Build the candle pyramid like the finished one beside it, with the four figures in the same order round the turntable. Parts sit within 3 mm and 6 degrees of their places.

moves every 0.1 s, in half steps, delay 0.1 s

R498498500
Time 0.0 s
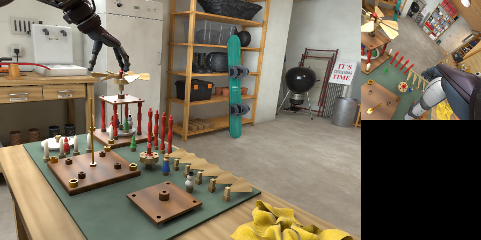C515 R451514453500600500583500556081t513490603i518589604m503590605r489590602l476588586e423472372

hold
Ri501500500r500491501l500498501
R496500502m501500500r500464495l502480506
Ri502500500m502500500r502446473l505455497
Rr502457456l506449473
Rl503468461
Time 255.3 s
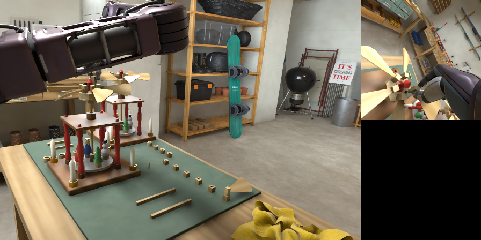C515 R439521460506597524407497537001t513529605i513549606m506537555r492535549l482535544e494488389

hold
R500502500
R500506498
R498510498
R498510498
R498510500
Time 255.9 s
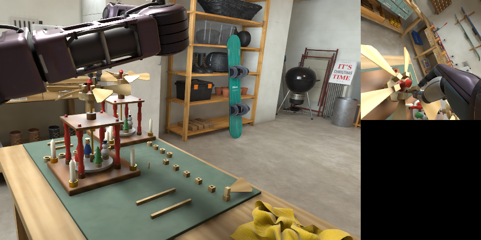C515 R439523460506597524407497537001t513529605i513549606m506537555r492535549l482535544e495489389

R498510500
R498512500
R498512500
R496512500
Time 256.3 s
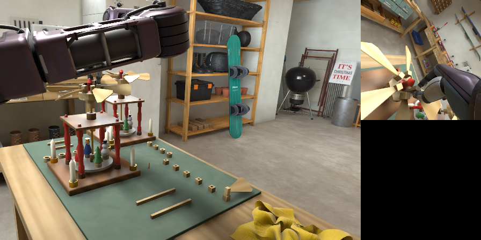C515 R439525460506597524407497537001t513529605i513549606m506537555r492535549l482535544e495490389

R496510498
R496506498
hold
hold
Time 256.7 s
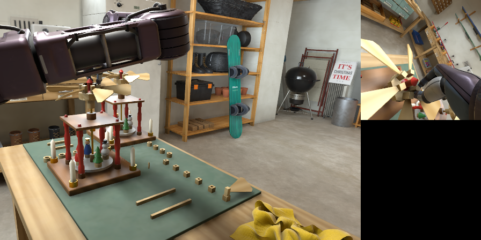C515 R439527460506597524407497537001t513529605i513549606m506537555r492535549l482535544e495491389

hold
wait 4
R500502498500514500500
R502502498500530500500
R504500496500538500500
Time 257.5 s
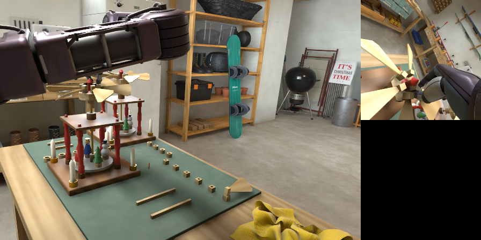C515 R439527460507597523409497542001t512529605i513549606m506537555r492535549l482535544e495489388

R503500494500538500500e500472482
R503500494500540500500
R501500494500540500500
R502500496500538500500
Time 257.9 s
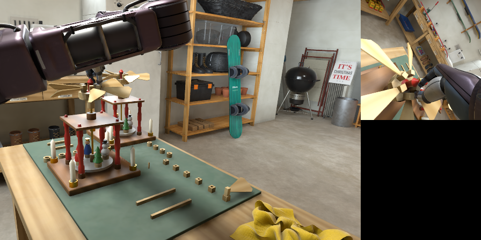C515 R441527459514597520427496568001t512529605i513549606m506537555r492535549l482535544e495484385

R502500496500538500500
R501500494500538500500
R501500494500538500500
R501500494500540500500
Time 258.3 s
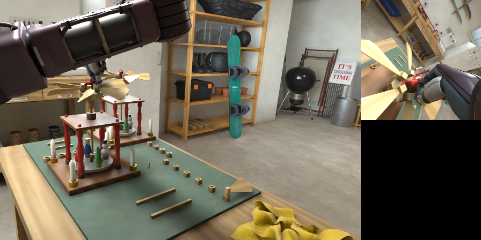C515 R442527458518597516444496583001t512529605i513549606m506537555r492535549l482535544e494481385

R499500494500540500500
R499500492500538500500
R499500492500538500500e483478512
R499502492500538498500
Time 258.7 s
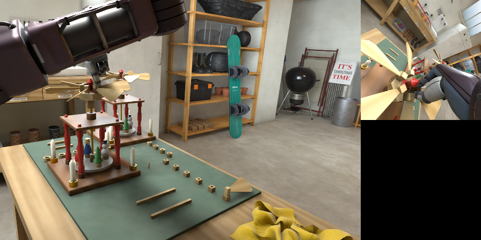C515 R443527457522597510472496596001t512529605i513549606m506537555r492535549l482535544e491478387

R499502494500536498500
R498500496500524500500
hold
hold
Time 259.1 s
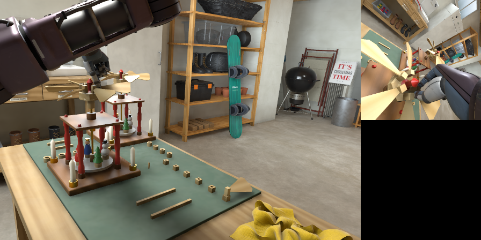C515 R443527456524597506489496599001t512529605i513549606m506537555r492535549l482535544e489475389

hold
hold
Rt502505499i501495499
Rt501500500i500499500
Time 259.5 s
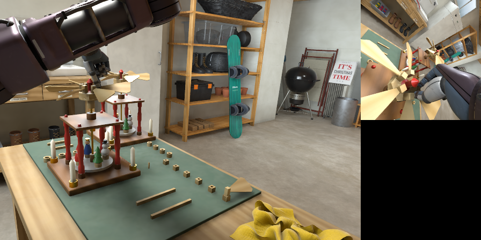C515 R443527456524597506489496599001t512529605i513549606m506537555r492535549l482535544e489475389

Rt500498500i500502500
Rt500496500i499504500
Rt500494499i499507499m500500502r500500501l500500501
Ri499504499m500500504r500498503
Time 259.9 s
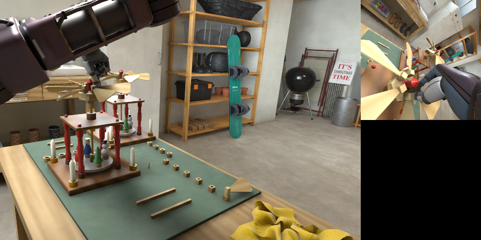C515 R443527456524597506489496599006t512526605i513552606m506537555r492535549l482535544e489475389

Rt501498499r500498503l500498505
Ri500499500m499501503r500498503
Ri500499500m499501503r500500502l500499503
Rm500500502r500500502l500500501
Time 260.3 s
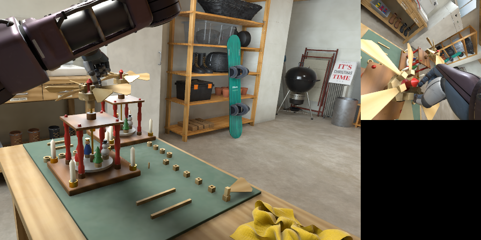C515 R443527456524597506489496599010t513523604i513555606m505537560r492533553l482533549e489475389

Rt500501501m500500502l500500501
Rr500500502
Rm500500501
hold
Rm500499501
R498496498t500498500i500502500
R498476498
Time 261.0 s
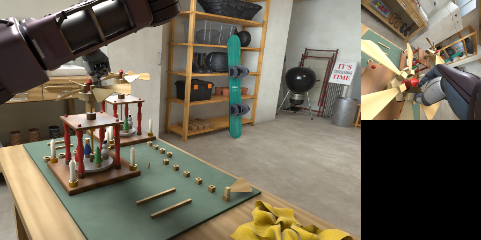C515 R443527456524597506489496599009t513524605i513555606m505536562r492533555l482533550e489475389

R502456498
R529452489500496500500
R560464477498490498500
R585494470498488498500e549532420
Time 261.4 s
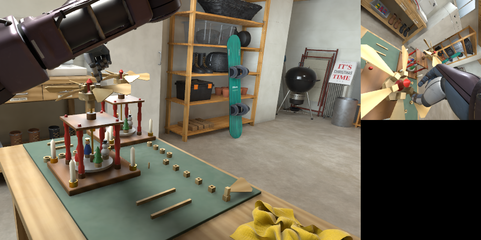C515 R447520454524597507487496599012t513522605i513556606m505536562r492533555l482533550e492475382

R597522467500488498500e551550416
R597542465500486498500e548562412
R595548465500484498500
R593552467498484498500
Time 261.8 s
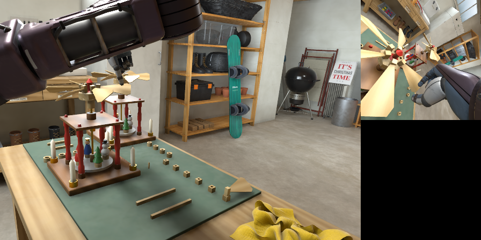C515 R466525448524597508477497597012t513522605i513556606m505536562r492533555l482533550e501486365

R593554467498484498500
R593556467500484498500
R591556468500484498500
R591556470500484498500
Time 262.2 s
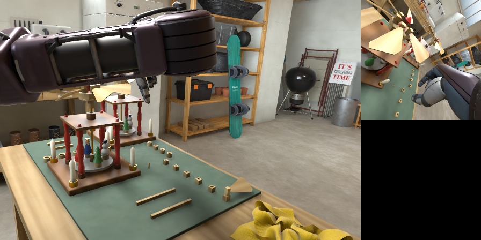C515 R485536441523597511467498594012t513522605i513556606m505536562r492533555l482533550e504498350

R591558470500484496500
R591558468500484496500
R591558468500482496500
R589558470500482498500
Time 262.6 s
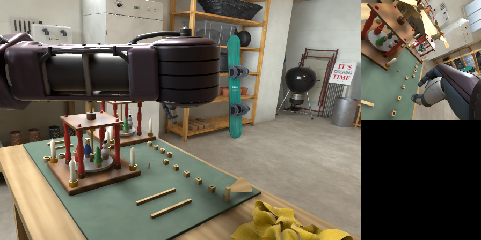C515 R507549433523596513455498589012t513522605i513556606m505536562r492533555l482533550e504505342

R587560470500484498500
R587562470500484496500
R585564470500484496500
R583568473500486496500e504504532
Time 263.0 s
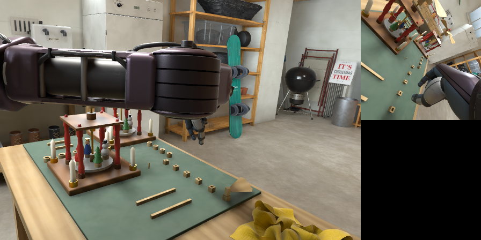C515 R523560428522596515446499584012t513522605i513556606m505536562r492533555l482533550e504508343

R579570473500486496500e505506542
R566568478500488496500e503514548
R550562482500490498500e501526546
R533554488500492498500e500530538
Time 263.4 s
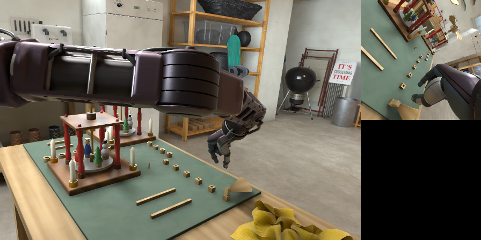C515 R539576422522596517438500579012t513522605i513556606m505536562r492533555l482533550e505511351

R517542494e499530526
R506524497500498498500e500518514
hold
hold
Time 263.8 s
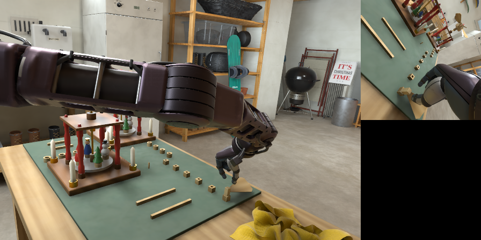C515 R542582421522596518437500577012t513522605i513556606m505536562r492533555l482533550e505514355

hold
hold
hold
R498516500
R498534500
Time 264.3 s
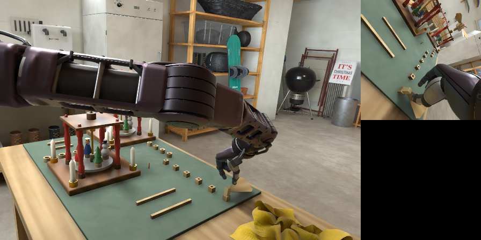C515 R542582421522596518437500577012t513522605i513556606m505536562r492533555l482533550e505515355

R498538502
R498530502
R498518500
hold
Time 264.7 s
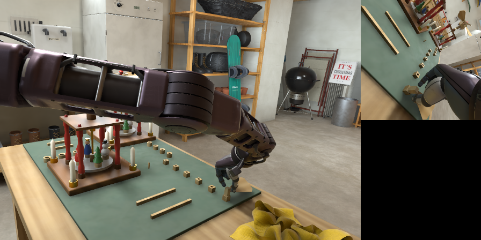C515 R542590422522596518437500577012t513522605i513556606m505536562r492533555l482533550e505518358

hold
hold
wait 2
R498496500
hold
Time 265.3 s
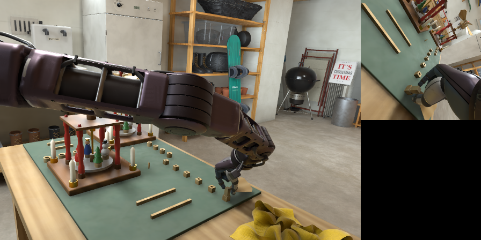C515 R542590422522596518437500577012t513522605i513556606m505536562r492533555l482533550e505518358

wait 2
Rt500507500i500494500
hold
Rt500507500i501493500
Rt500507500i501493500
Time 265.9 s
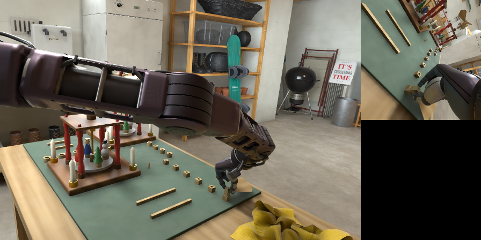C515 R542589422522596518437500577004t513528605i513552606m505536562r492533555l482533550e505518358

R498498500t500503499i501496499
Rt501507497i501493497m500500499
Rt501509496i501492496m500500497r500500498l501500498
Rt501510497i501491497
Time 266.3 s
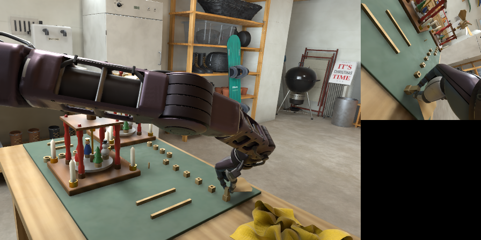C515 R542589422522596518437500577001t513529605i513549605m505536561r492533555l482533549e505518358

Rm500500497r500500497
Rm500500497l500500498
Rr500500498
hold
Rm500500498r500501498l500501498
R498494498e499510494
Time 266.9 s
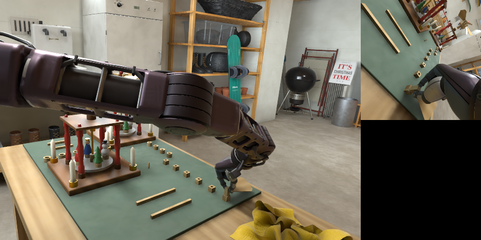C515 R542589422522596518437500577001t513529605i513550606m505537557r492533551l482533546e505518358

R498474498
R494452499500498500500
R479426506502496500500m500501499r499501499l500501499
R461412512502492500500
